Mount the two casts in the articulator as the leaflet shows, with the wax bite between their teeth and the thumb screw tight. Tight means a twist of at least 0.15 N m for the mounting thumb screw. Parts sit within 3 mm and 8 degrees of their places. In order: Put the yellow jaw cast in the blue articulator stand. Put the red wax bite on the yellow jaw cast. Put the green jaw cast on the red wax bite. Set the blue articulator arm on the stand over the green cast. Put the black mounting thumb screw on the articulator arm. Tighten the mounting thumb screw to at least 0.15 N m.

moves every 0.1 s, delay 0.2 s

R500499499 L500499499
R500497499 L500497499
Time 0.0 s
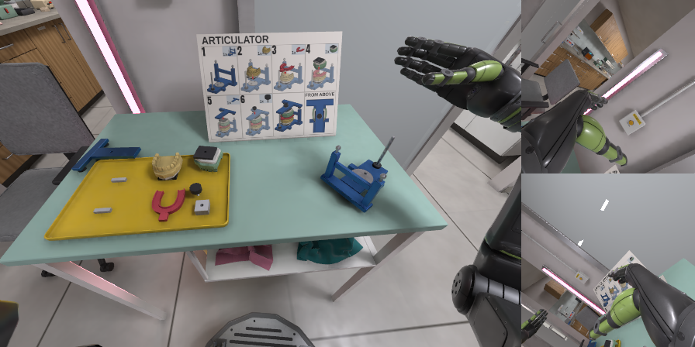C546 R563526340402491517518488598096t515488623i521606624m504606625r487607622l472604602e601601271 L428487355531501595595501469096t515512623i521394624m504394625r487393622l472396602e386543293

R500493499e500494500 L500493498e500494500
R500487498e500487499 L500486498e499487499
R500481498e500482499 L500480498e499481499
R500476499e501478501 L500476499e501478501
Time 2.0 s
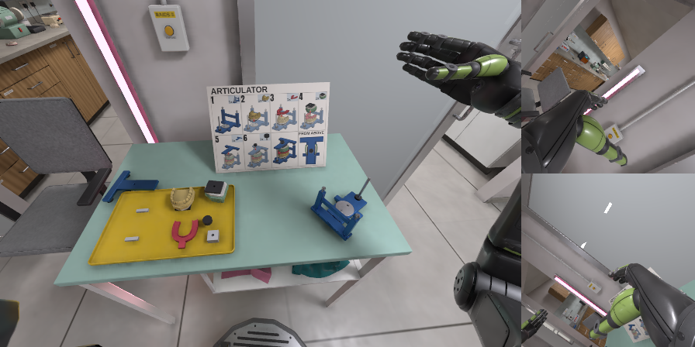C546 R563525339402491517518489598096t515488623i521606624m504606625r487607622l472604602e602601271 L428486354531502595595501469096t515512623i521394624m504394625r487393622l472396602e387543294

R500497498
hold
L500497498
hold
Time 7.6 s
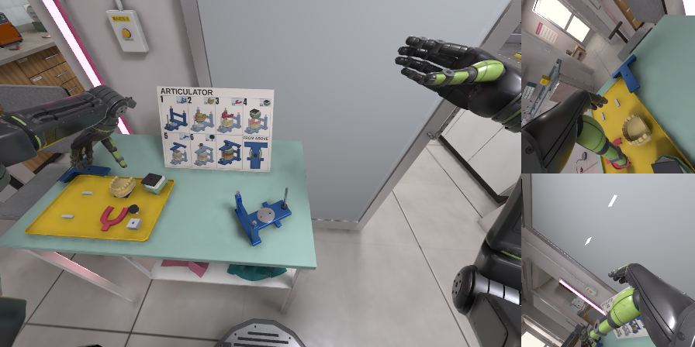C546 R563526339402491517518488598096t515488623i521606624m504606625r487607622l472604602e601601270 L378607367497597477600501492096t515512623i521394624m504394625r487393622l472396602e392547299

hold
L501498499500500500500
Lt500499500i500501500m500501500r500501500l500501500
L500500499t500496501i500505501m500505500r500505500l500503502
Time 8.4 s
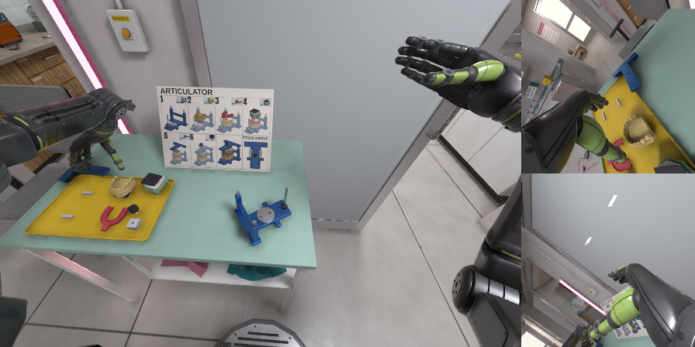C546 R563526339402491517518489598096t515488623i521606624m504606625r487607622l472604602e601601270 L377608366497597476600501492094t515508624i521399625m504398625r488398622l472398604e393547300

L501517498t500501500
L501514498
L500509498
L500504498
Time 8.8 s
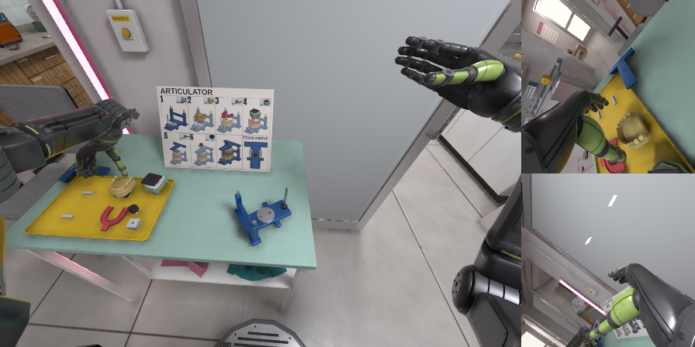C546 R563526339402491517518489598096t515488623i521606624m504606625r487607622l472604602e601601270 L377616366497597476600501492092t515507624i521400625m504400625r488399622l472400605e393550300

hold
hold
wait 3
L501497498
hold
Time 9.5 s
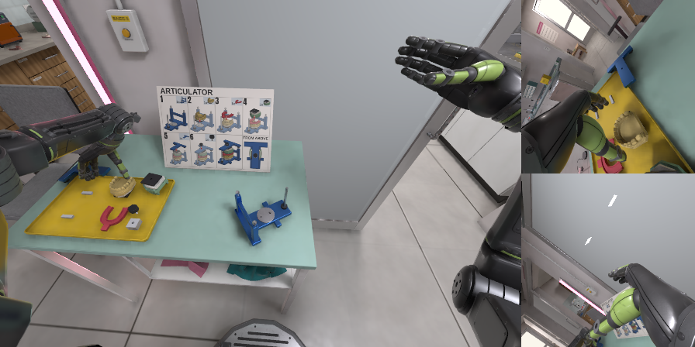C546 R563526339402491517518489598096t515488623i521606624m504606625r487607622l472604602e601601270 L377618366497597476600501492092t515507624i521400625m504400625r488399622l472400605e393552300

hold
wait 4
L502501500
L503504501
L505508502500501500500
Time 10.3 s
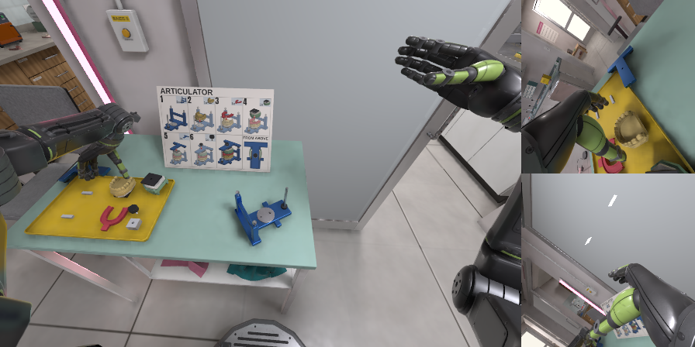C546 R563526339402491517518489598096t515488623i521606624m504606625r487607622l472604602e601601270 L377617366497597476600501493092t515507624i521400625m504400625r488399622l472400605e393551300

L507511503
L507515503
L505516502
L502516500
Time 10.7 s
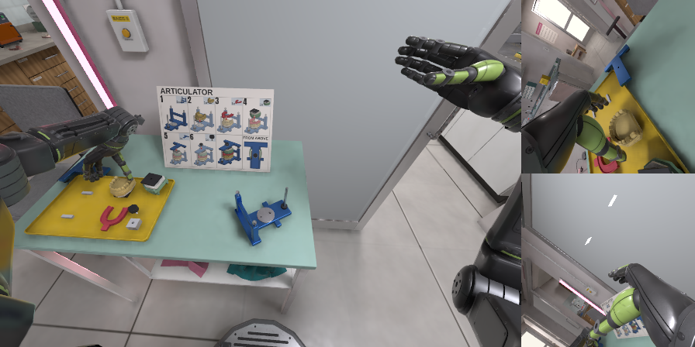C546 R563526339402491517518489598096t515488623i521606624m504606625r487607622l472604602e601601270 L379621367497597476600501492092t515507624i521400625m504400625r488399622l472400605e395553302

L501515499t500494500i500506500m500506500r500506500l500505502
L500512499t500488500i500512500m500512500r500512500l501510504
L500507499t500488500i500511500m500512500r500512500
Li500505500m500506500r500506500l500507502
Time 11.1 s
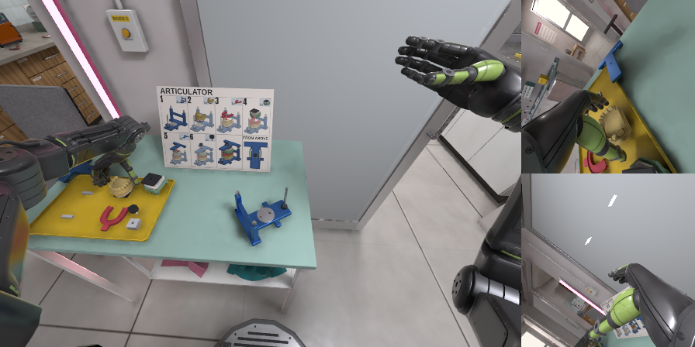C546 R563526339402491517518489598096t515488623i521606624m504606625r487607622l472604602e601601270 L380629368497597476600501492089t515505624i521402626m504401625r488401622l472401605e397558303

Lt500493500i500503500r500505500l500504501
L501499499t500483500i500509501m500504500
Lt501472497i500515499m500507499
Lt501472497i500515499m500508499
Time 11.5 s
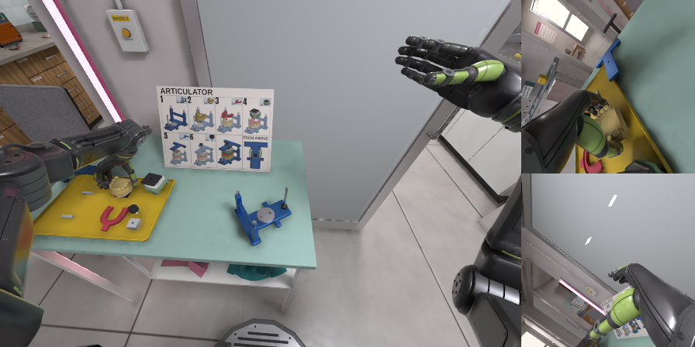C546 R563526339402491517518489598096t515488623i521606624m504606625r487607622l472604602e601601270 L380631368497597476600501492068t515494624i521411625m504411625r488412622l473412609e398559304

Lt502472496i499518499m500511499r500503500l500503500
Lt502474496
Lt502476497i499516499m500510499r500503500
Lt502478497i500515499l500501500
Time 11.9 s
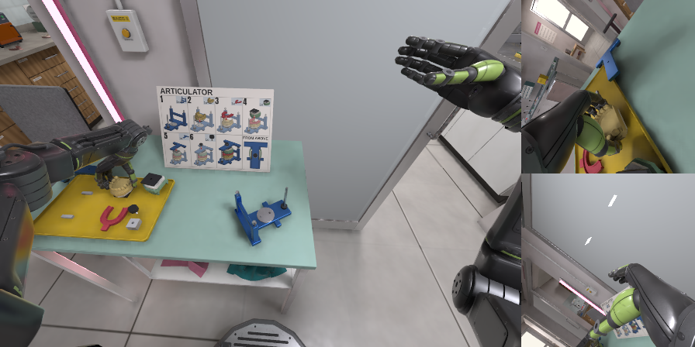C546 R563526339402491517518489598096t515488623i521606624m504606625r487607622l472604602e601601270 L380631368497597476600501492065t515491625i521412625m504411625r488416622l473415609e398559304

L500499498t502479498i500514499m500509499
Lt501481498i500513499m500508499
Lt501482499i500512500
Lt500484499i500510500m500507500
L500497499t500485499m500506500
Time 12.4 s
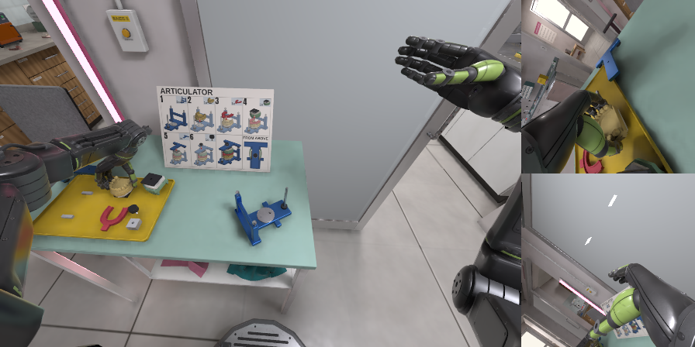C546 R563526339402491517518489598096t515488623i521606624m504606625r487607622l472604602e601601270 L380631368497597476600501492065t516493624i521412625m504412625r488418622l473416609e398559303

L500493499
L501485499i500509500
L501477499
L503469498500502501500e495482497
L506464498500505500500
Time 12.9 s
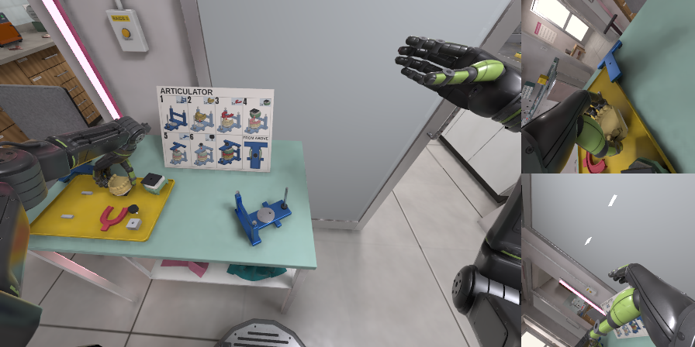C546 R563526339402491517518489598096t515488623i521606624m504606625r487607622l472604602e601601270 L380627367497597476600501492066t516493624i521412625m504412626r488418622l473416609e397558303

L513464497499511500500
L519469494499517500500
L527476493500524500500
L532482491500528499500
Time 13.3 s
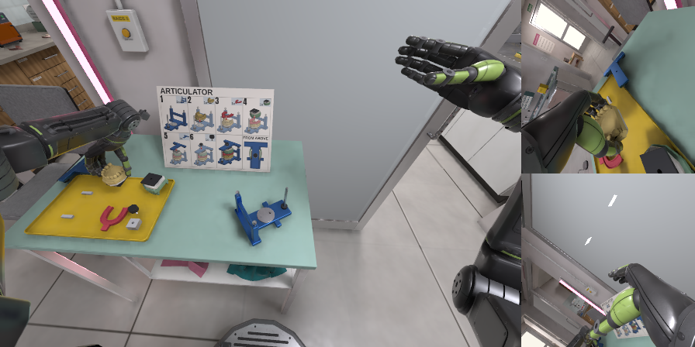C546 R563526339402491517518489598096t515488623i521606624m504606625r487607622l472604602e601601270 L384613367493597476598502479066t516493624i521412625m504412626r488418622l473416609e393550300

L534486491500531499500e486489484
L534487491500532499500
L535487490499532499500
L535487490500531500500
